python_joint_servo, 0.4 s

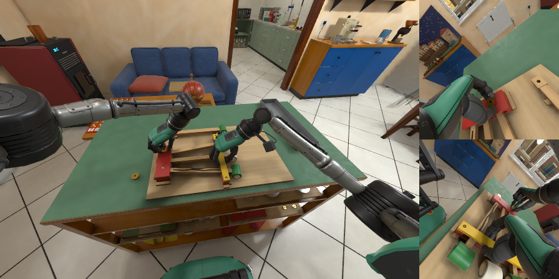R joints 42 42 -37 103 85 -80 -52, 453 -114 53, 0 5 -100, -1 100 5, 18, tips 15 31 123, 23 63 125, 6 64 125, -10 43 56, -22 42 51. L joints 100 11 -110 72 81 -108 154, 533 107 65, 0 4 -100, 8 -100 -4, 18, tips 14 -30 124, 24 -62 125, 6 -64 125, -10 -43 56, -22 -42 51. Torso joints 232. Base. Head -8 37. Camera 146 -12 486, 70 -11 -71, -14 -99 2
right.servo_j([0.739, 0.732, -0.640, 1.799, 1.489, -1.397, -0.902])
right.gripper.move(0.018)
right.move_thumb(0.015, 0.031, 0.123)
right.move_index(0.023, 0.063, 0.125)
right.move_middle(0.006, 0.064, 0.125)
right.move_ring(-0.010, 0.043, 0.056)
right.move_little(-0.022, 0.042, 0.051)
left.servo_j([1.752, 0.194, -1.919, 1.265, 1.420, -1.880, 2.693])
left.gripper.move(0.018)
left.move_thumb(0.014, -0.030, 0.124)
left.move_index(0.024, -0.062, 0.125)
left.move_middle(0.006, -0.064, 0.125)
left.move_ring(-0.010, -0.043, 0.056)
left.move_little(-0.022, -0.042, 0.051)
torso.move(0.232)
base.move(0.000, 0.000, 0.000)
head.move(-0.142, 0.645)

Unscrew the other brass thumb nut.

right.servo_j([0.739, 0.733, -0.639, 1.801, 1.489, -1.397, -0.901])
right.gripper.move(0.003)
right.move_thumb(0.015, 0.042, 0.120)
right.move_index(0.023, 0.058, 0.124)
right.move_middle(0.006, 0.059, 0.124)
right.move_little(-0.021, 0.042, 0.051)
left.servo_j([1.796, 0.259, -1.945, 1.435, 1.314, -1.803, 2.543])
left.gripper.move(0.023)
left.move_thumb(0.014, -0.027, 0.124)
left.move_index(0.024, -0.065, 0.125)
left.move_middle(0.006, -0.066, 0.125)
